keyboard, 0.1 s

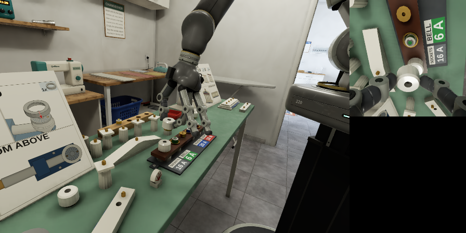R 0 202 536, -23 97 -8, 68 10 -73, 34, tips 0 -29 176, 30 126 156, 0 29 177, -30 126 156. Base. Camera 340, 2 34 94, 100 -7 0

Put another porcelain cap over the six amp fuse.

> d2 f6 w3 k1 q1 l1 x15
